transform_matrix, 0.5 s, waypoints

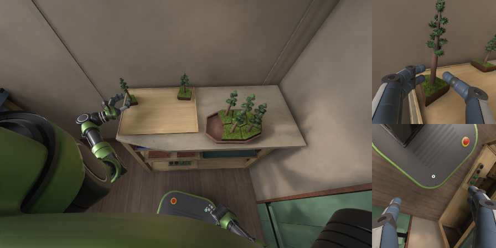R 116 -172 527, 13 16 -98, 63 75 20, 126, tips 0 -75 146, 12 74 147, -12 74 147. L 571 508 946, 98 -17 -7, -17 -98 0, 33, tips 0 26 145, 12 -24 147, -12 -24 147. Camera 97 17 1626, 50 12 -86, 24 -97 0
right matrix: -0.764 0.632 0.130 0.116 0.645 0.748 0.157 -0.172 0.002 0.204 -0.979 0.527; gripper: 0.126; thumb: 0.000 -0.075 0.146; index: 0.012 0.074 0.147; middle: -0.012 0.074 0.147
left matrix: 0.067 -0.174 0.982 0.571 -0.010 -0.985 -0.174 0.508 0.998 0.002 -0.068 0.946; gripper: 0.033; thumb: 0.000 0.026 0.145; index: 0.012 -0.024 0.147; middle: -0.012 -0.024 0.147

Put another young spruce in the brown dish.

right matrix: -0.764 0.632 0.130 0.116 0.645 0.748 0.158 -0.172 0.003 0.205 -0.979 0.527
left matrix: 0.068 -0.173 0.982 0.600 -0.010 -0.985 -0.173 0.504 0.998 0.002 -0.069 0.945; gripper: 0.032; thumb: 0.000 0.026 0.146
